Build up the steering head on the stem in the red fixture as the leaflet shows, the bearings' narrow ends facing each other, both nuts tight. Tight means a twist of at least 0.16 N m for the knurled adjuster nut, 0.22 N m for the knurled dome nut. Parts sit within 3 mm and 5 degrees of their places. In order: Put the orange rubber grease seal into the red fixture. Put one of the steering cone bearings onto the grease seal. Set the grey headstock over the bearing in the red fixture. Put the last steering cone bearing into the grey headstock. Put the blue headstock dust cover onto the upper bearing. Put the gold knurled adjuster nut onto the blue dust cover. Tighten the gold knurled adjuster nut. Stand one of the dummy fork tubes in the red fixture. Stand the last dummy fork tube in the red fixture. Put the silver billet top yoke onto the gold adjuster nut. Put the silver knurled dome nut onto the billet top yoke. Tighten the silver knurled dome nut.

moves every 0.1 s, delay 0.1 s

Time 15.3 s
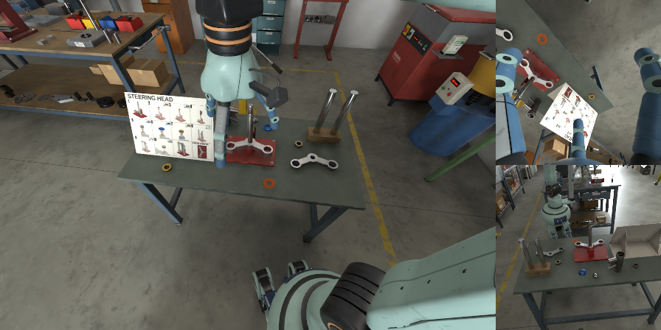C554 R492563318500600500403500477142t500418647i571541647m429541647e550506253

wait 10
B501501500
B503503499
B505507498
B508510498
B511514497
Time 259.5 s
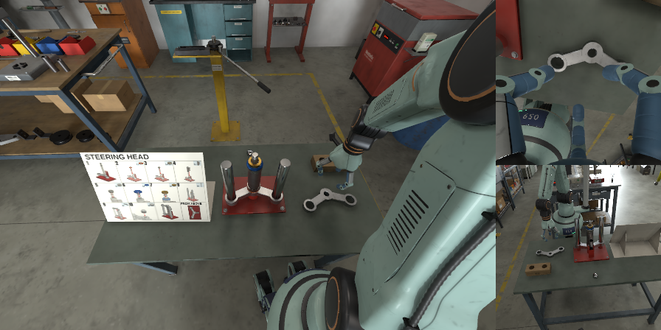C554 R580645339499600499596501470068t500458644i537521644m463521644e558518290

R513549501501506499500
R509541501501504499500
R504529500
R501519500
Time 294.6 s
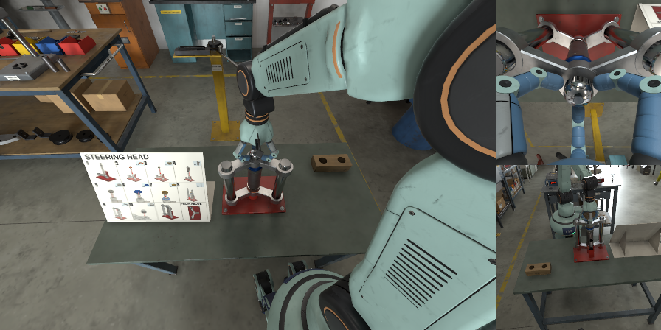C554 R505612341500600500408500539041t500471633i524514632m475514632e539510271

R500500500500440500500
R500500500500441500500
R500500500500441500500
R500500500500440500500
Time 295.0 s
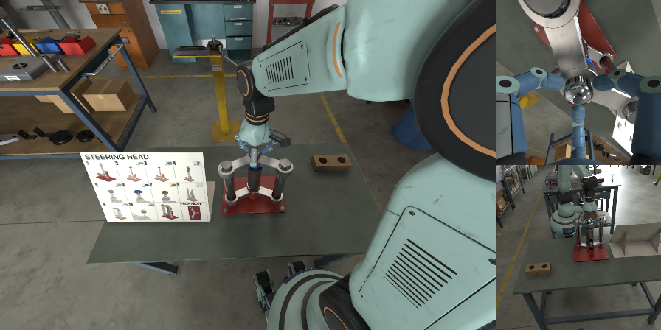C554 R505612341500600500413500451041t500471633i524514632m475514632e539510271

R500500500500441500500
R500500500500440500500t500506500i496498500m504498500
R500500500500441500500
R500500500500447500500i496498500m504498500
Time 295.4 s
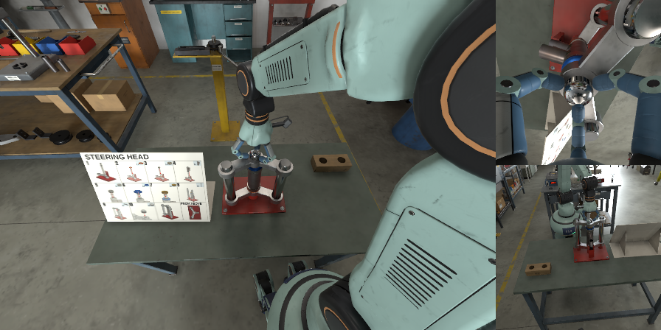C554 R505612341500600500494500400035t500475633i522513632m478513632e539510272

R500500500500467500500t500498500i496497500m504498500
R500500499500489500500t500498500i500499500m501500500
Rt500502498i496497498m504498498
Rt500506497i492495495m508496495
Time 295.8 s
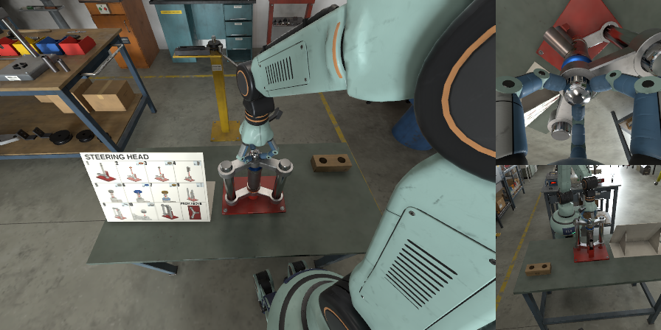C553 R505612341500600500523500403033t500474633i521512633m479512633e539510271

R500500501500506500500m507496496
R500500501500527500500t500506498m507496496
R500500500500548500500
R500500500500558500500i492495496m508495496
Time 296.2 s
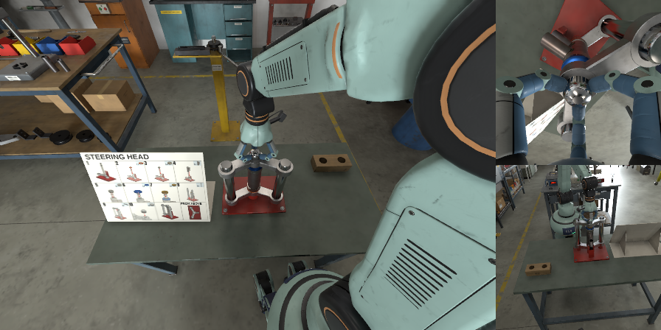C553 R505612341500600500484500401030t500476632i520511632m480512632e539510272

R500500500500559500500t500506497i490495495m509494495
R500500500500560500500t500507496i489494494
R500500500500560500500m510493494
R500500500500560500500
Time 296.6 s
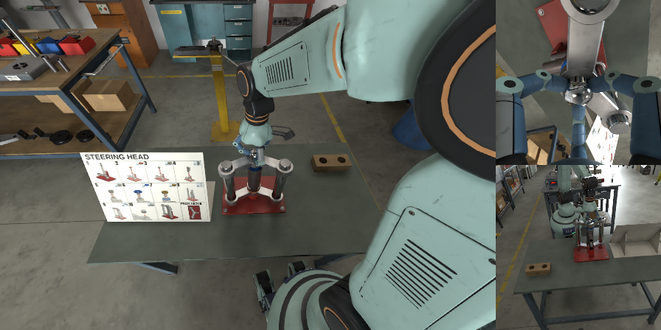C554 R505612341500600500414500450030t500477632i519511632m481512632e539510271

R500499500500560500500
R500499500500559500500
R500499500500561500500
R500499500500559500500
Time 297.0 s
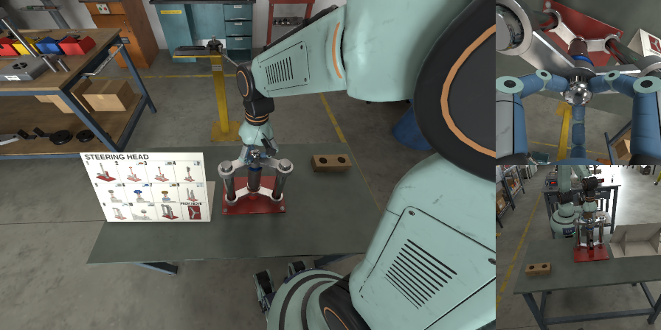C554 R504612341500600500407500537030t500477632i519511632m481511632e539510271

R500500500500559500500
R500500499500559500500
R500499499500560500500
R500499499500560500500
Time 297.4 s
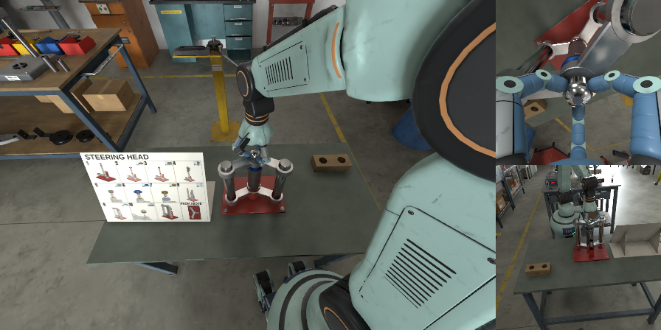C554 R504612341500600500460500592030t500477632i519511632m480512632e539510272

R500499499500559500500
R500499499500559500500
R500500499500560500500
R500499499500560499500
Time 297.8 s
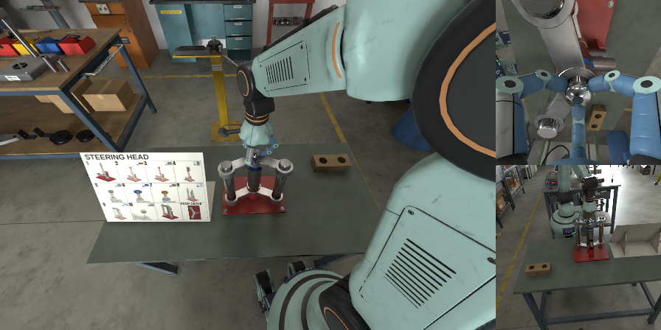C554 R505612341500600500555500583030t500477632i519511632m481512632e539510272

R500499499500560499500
R499499499500559500500
R499499499500559500500
R499499500500560500500
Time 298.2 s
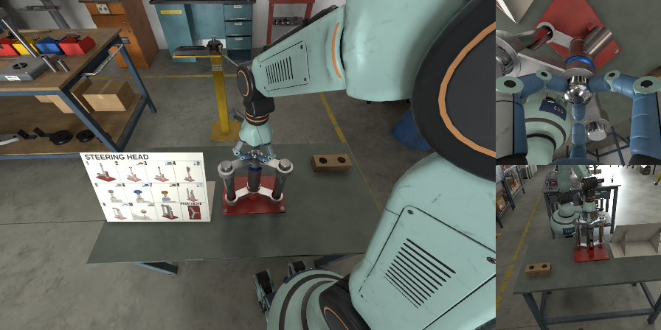C554 R505612341500600499598500519030t500477632i519511632m481512632e539510272

R499499500500559499500
R499499500500560499500
R499499500501555499500t500505498i492496496m507495496
R499499500501533500500t500501499i497499499m502499499
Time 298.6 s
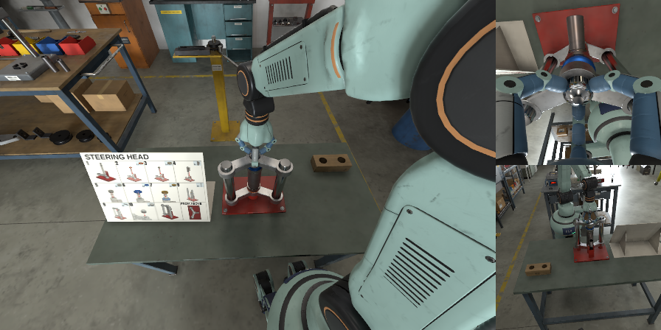C554 R505612341500600500570500429030t500477632i519511632m481512632e539510272

R499499500500511500500t500499500i501501500m499501500
Rt500497500i502501500m497501500
R500500500t500496500i503502500m496502500
hold
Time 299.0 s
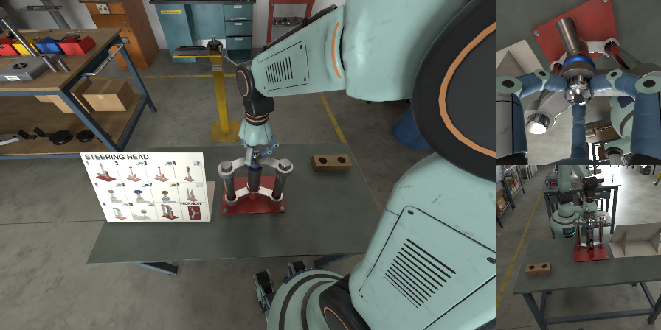C554 R505612341500600500563500422036t500474632i522513633m478513632e539510272

Rm498501500
R500500500500495500500i502501500
R500500500500475500500m499500500
R500500500500455500500
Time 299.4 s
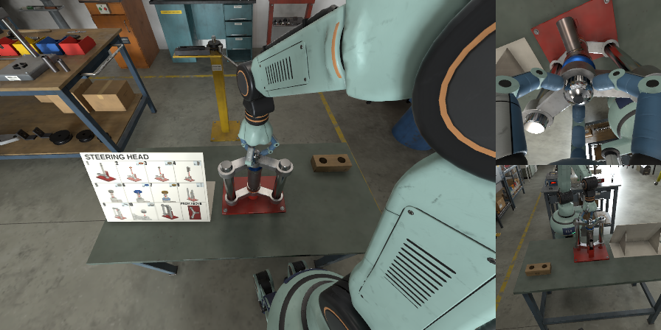C554 R505612341500600500575500434040t500472632i524514633m476514632e539510272

R500500500500447500500
R500500500500445501500
R500500500500444501500
R500500500500444500500
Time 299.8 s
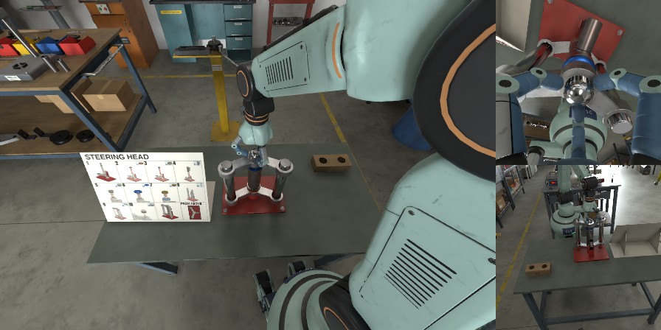C554 R505612341500600500600500508041t500472632i525514633m476514632e539510271

R500500500500445500500
R500500500499445500500
R500500500499445500500
R500500500500446500500
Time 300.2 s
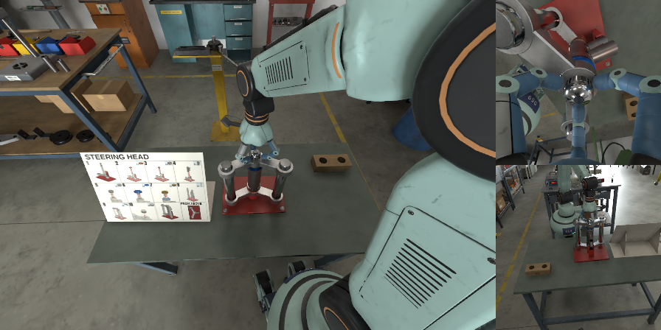C554 R505612341500600500561500579041t500472632i525514633m476514632e539510272

R500500500500445501500
R500500500500444501500
R500500500500445500500
R500500500500446500500
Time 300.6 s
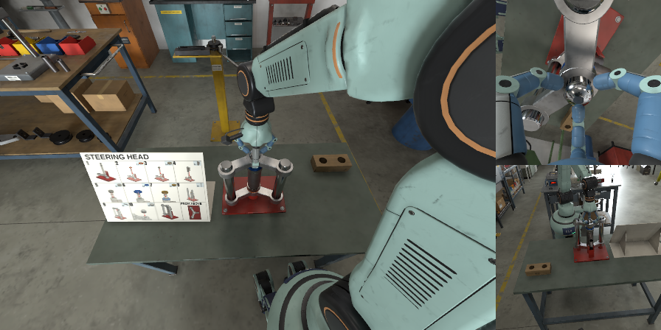C554 R505612341500600500493500600041t500472632i525514633m476514632e539510272

R500500500500445500500
R500500500500445500500
R500500500500445500500
R500500500499445500500
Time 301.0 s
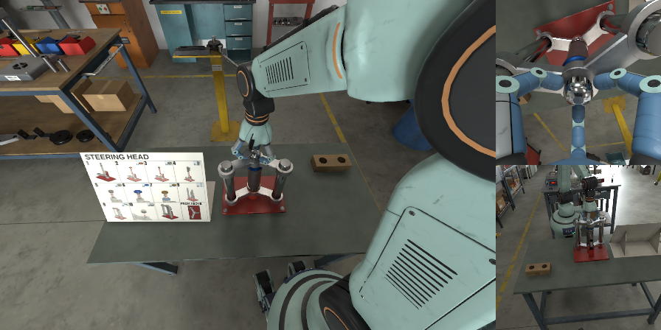C554 R505612341500600500416500554041t500472632i525514633m476514632e539510271

R500500500499445500500
R500500500500445500500
R500500500500445500500
R500500500500445500500t500506500i495497500m504498500
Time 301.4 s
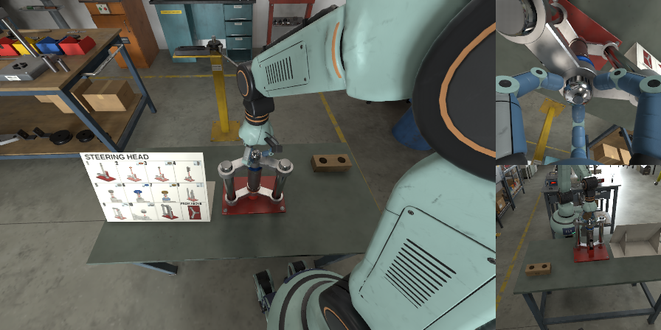C554 R505612341500600500403500475041t500472632i525514633m476514632e539510272

R500500500500445501500
R500500500500450501500m504498500
R500500500500471500500t500498500i495497500m504497500
Rt500501498i495497497m505497497
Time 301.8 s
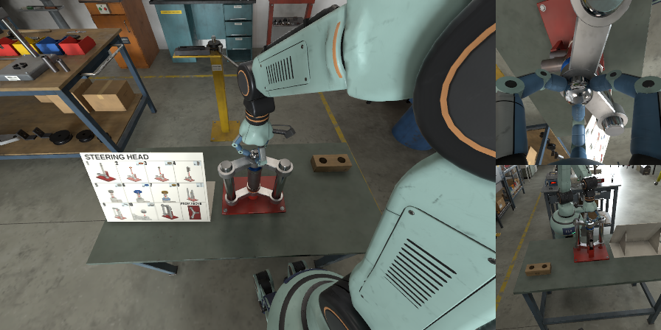C554 R505612341500600500439500421033t500476633i521512633m479512633e539510272

Rt500509495i487492491m513493492
Rt500516491i480488484m520489485
R500500500500504500500t500516491i479487483m521489484
R500499500500521500500
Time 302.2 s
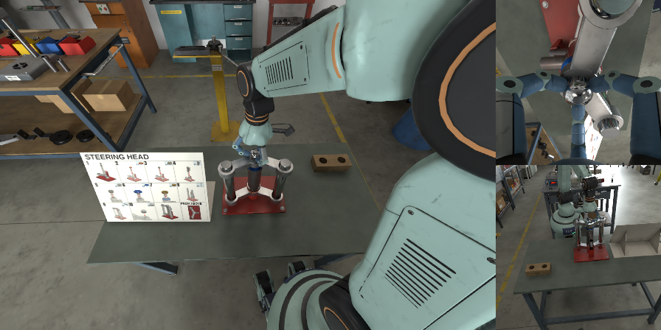C554 R505612341500600500439500420030t500477632i520511632m481511632e539510272

R500499500500539500500
R501499500500546500500m519488485
R501499499500546500500i477489483m518487485
R500499499500546500500
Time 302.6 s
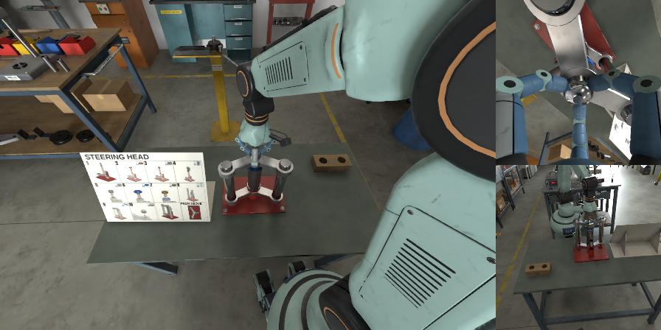C554 R505612341500600500404500473029t500477632i520510632m482512632e539510272

R500499499500547500500
R500499499500547500500
R500499499500547500500
R500499499500547500500
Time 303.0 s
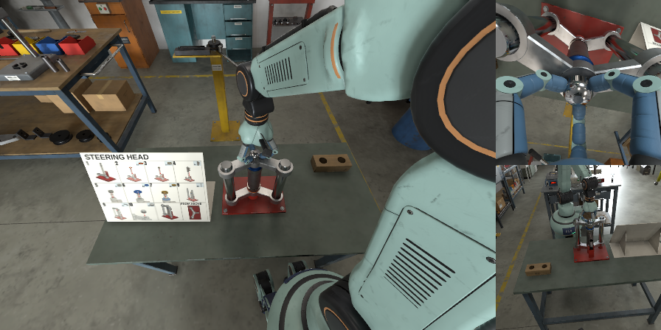C554 R505612341500600500409501541029t500477632i520510632m481512632e539510272

R500499499500547500500
R500499499500547500500
R500499499500546500500
R500499499501538500500
